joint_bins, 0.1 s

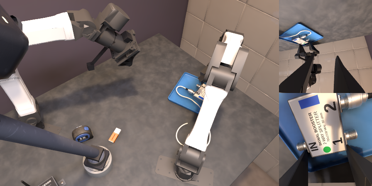R joints -9 43 69 69 91 17, 460 -349 17, -2 -1 -100, 44 90 -2, 75. L joints 51 2 91 44 95 -14, 337 -6 208, 49 -48 -73, 83 51 22, 42. Camera -240 -221 783, 60 17 -78, 28 -96 0

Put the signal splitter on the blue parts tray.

128 128 127 129 128 128 255 128 128 128 128 128 128 142
